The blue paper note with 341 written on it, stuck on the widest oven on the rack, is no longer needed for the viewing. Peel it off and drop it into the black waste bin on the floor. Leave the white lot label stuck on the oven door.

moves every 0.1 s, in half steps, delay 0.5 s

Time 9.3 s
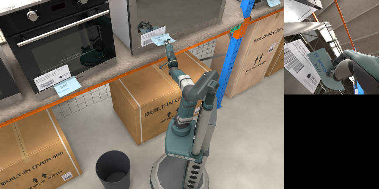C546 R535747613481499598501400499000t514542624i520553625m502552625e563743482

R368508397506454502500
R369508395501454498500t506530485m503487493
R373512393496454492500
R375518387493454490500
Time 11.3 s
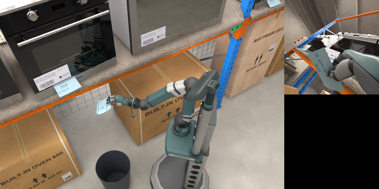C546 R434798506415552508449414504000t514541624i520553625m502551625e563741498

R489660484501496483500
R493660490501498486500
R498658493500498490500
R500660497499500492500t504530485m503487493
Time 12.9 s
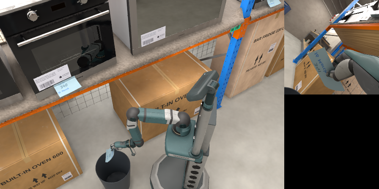C546 R429931497438579501421438502000t514541624i520553625m503551625e475819500

R492590504
R493564502
R496532502
R499510502
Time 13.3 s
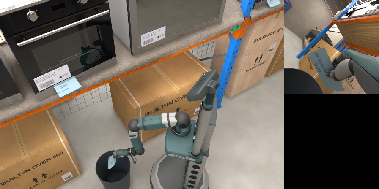C546 R429963499438578502422438503000t514541624i520553625m503551625e479851501

hold
hold
R499518502500500497500t503523490i500485493m502490495
R499536502500500493500t501508497i500495498m501497498
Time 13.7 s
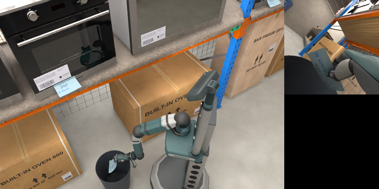C546 R428977499438578502422438503000t514541624i520553625m503551625e484865501

R500540500500500493500t500499500i499501500m500501500
R500530500499500494500t499497500i498503500m499503500
R500520500t500496500i499505500m499505500
R500512500500500497500t500483500i500518500m499521501
Rt501473500i500527500m500527499
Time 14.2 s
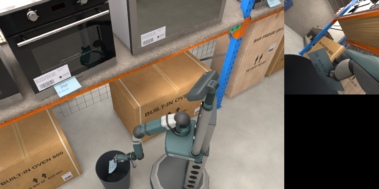C546 R428980499439579502421439503000t515541624i522552625m504552626e486868501

Rt500478500i501521500m501521499
Rt500488500
R500498500t500496500m501503500
R500484500
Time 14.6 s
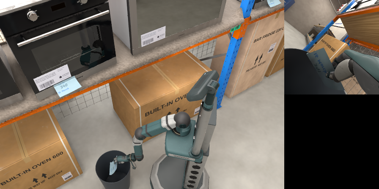C546 R428986499442581502419442503006t514536624i520558625m503557626e488871501

R503466500
R513440500500500503500
R527422501
R541414499499500504500
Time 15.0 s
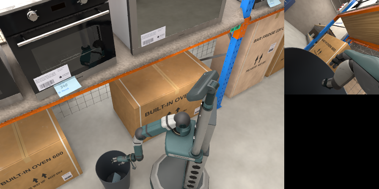C546 R428986499443582502418443503054t515512624i521582625m503582625e488871501

R554420498500500507500
R564428498501500508500
R568436499501500508500
R561450499500500507500
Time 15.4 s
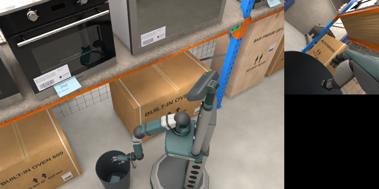C546 R430977499442581502419442503055t515512624i521582625m504582625e482861501

R547468501500500507500
R524484501
hold
R500500500500500500500
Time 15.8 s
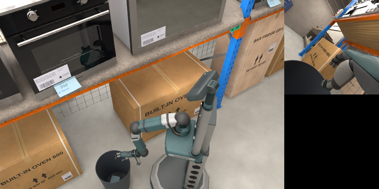C546 R441961499438579503421438503055t515512624i521582625m504582625e478850501

hold
hold
hold
hold
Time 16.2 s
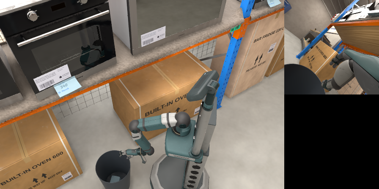C546 R449955499436576503424435503055t515512624i521582625m504582625e478849501

hold
hold
hold
hold
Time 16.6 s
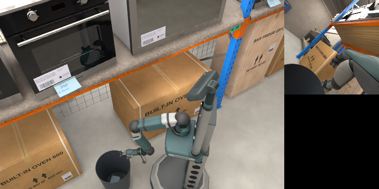C546 R449955499436576503424436503055t515512624i521582625m504582625e478849501

hold
hold
hold
hold
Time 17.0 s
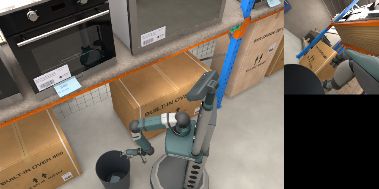C546 R449955499436576503424436503055t515512624i521582625m504582625e478849501

done
